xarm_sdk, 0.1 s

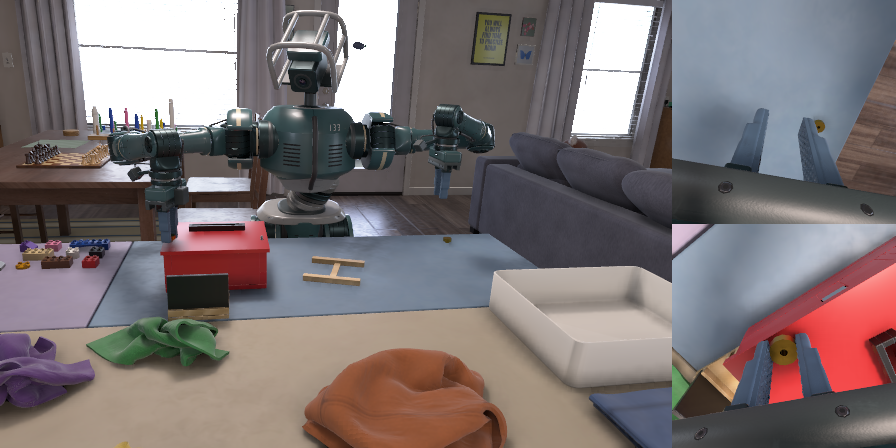R 457 -376 120, -1 1 -100, -95 32 1, 23. L 310 332 180, 1 0 -100, -100 -1 -1, 30. Base. Camera 1605 -227 507, -93 19 -30, 19 98 4
right.set_servo_cartesian([457.0, -375.8, 120.3, 179.6, 0.2, -108.7])
right.set_gripper_position(180)
left.set_servo_cartesian([310.0, 331.5, 179.8, -179.4, -0.1, -89.2])
left.set_gripper_position(230)
base.move(0.0, 0.0, 0.0)

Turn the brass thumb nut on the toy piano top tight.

right.set_servo_cartesian([457.8, -376.2, 119.4, 179.6, 0.2, -132.1])
right.set_gripper_position(0)
left.set_servo_cartesian([310.2, 331.6, 180.0, -179.4, -0.1, -89.2])
base.move(0.1, 0.0, 0.0)
